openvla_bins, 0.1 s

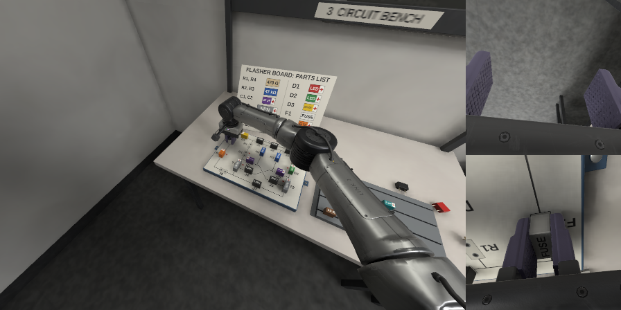R -8 -75 741, 0 61 79, -89 -36 28, 17. L -564 130 273, 0 62 79, 43 -71 56, 94. Base. Head -25 52. Camera 559, 0 -62 -79

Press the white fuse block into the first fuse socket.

128 129 130 128 128 128 1 128 128 128 128 128 128 255 128 128 128 128 128
